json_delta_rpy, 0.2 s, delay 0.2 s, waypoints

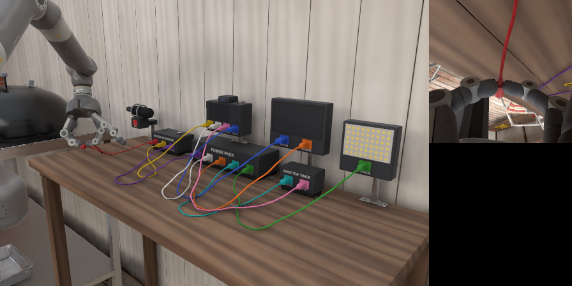R 484 342 74, -20 -30 -93, 70 -71 8, 6, tips 0 -16 157, 30 121 160, 0 13 160, -30 126 155. Base. Camera -51 -783 392, 70 67 -25, 69 -72 0

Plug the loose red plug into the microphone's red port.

{"arm": {"position": {"x": 33.2, "y": 32.8, "z": 32.0}, "rotation": {"roll": -0.3, "pitch": -1.2, "yaw": 33.4}, "grip": 0.00, "thumb": {"thumb_x": 0.0, "thumb_y": 11.2, "thumb_z": -6.2}, "index": {"index_x": 0.0, "index_y": 3.6, "index_z": -3.3}, "middle": {"middle_x": 0.0, "middle_y": -19.5, "middle_z": -11.6}, "ring": {"ring_x": 0.0, "ring_y": 0.5, "ring_z": -0.4}}}
